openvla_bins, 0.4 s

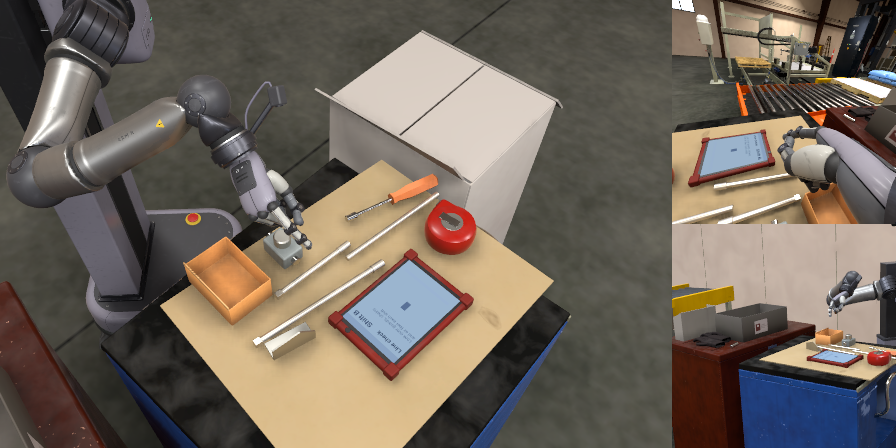R -50 -12 881, 63 42 65, 3 82 -57, 0, tips 27 66 79, 25 92 102, 5 34 53, -8 31 50. Camera 841, 1 -61 -79

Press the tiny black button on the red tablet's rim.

150 182 147 124 120 167 0 128 128 128 128 128 128 128 128 128 128 128 128
